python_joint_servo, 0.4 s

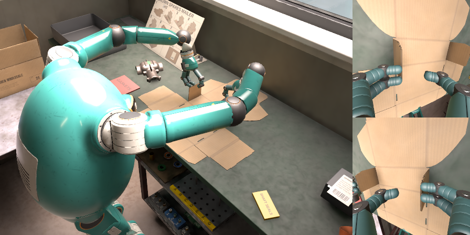R joints 92 39 -72 52 -71 74 -63, 625 -94 89, 0 41 -91, 2 -91 -41, 39, tips 0 -32 130, 12 24 128, -12 24 128. L joints 87 47 -68 70 -77 72 -51, 586 103 88, 1 -40 -92, 2 -92 40, 39, tips 0 32 130, 12 -24 127, -12 -24 127. Torso joints 462. Base. Camera -275 -849 982, 47 60 -64, 79 -62 0
right.servo_j([1.609, 0.684, -1.260, 0.911, -1.239, 1.284, -1.104])
right.gripper.move(0.039)
right.move_thumb(0.000, -0.032, 0.130)
right.move_index(0.012, 0.024, 0.128)
right.move_middle(-0.012, 0.024, 0.128)
left.servo_j([1.525, 0.824, -1.190, 1.230, -1.343, 1.253, -0.893])
left.gripper.move(0.039)
left.move_thumb(0.000, 0.032, 0.130)
left.move_index(0.012, -0.024, 0.127)
left.move_middle(-0.012, -0.024, 0.127)
torso.move(0.462)
base.move(0.000, 0.000, 0.000)

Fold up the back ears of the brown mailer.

right.servo_j([1.546, 0.596, -1.196, 0.845, -1.180, 1.205, -1.161])
right.gripper.move(0.046)
right.move_index(0.012, 0.031, 0.131)
right.move_middle(-0.012, 0.031, 0.132)
left.servo_j([1.458, 0.739, -1.143, 1.182, -1.299, 1.150, -0.936])
left.gripper.move(0.046)
left.move_index(0.012, -0.032, 0.132)
left.move_middle(-0.012, -0.030, 0.131)
